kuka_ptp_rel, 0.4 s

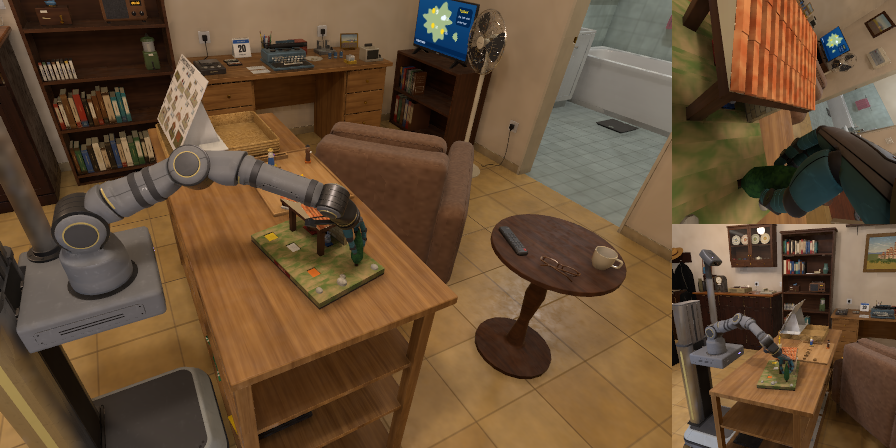R joints 2 63 -43 54 -103 -60 81, 660 -159 89, 15 -21 -97, 75 66 -2, 25, tips 13 18 105, 18 57 105, 3 55 106. Torso joints 508. Base. Camera 208 -873 752, 39 72 -58, 89 -45 4

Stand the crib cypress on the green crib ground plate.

GRIP(28.0)
SET_thumb({thumb_x 0.4, thumb_y -8.0, thumb_z 1.1})
SET_index({index_x 0.2, index_y 4.9, index_z 1.0})
SET_middle({middle_x -0.2, middle_y 4.3, middle_z 1.0})
